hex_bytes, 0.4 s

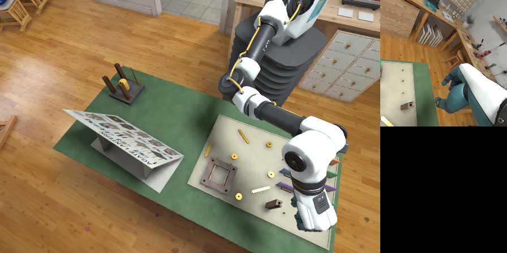R 275 553 30, -2 100 -6, 45 -4 -89, 19, tips 15 23 124, 15 70 126, 6 43 74, -10 40 66, -21 39 60. Base. Camera 823, -3 88 47, 100 4 0

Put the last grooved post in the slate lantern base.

8247E083E80D7FC8C7CB97FE7F280D7FE80E8018008008008008008008008008007FD7FE7FD
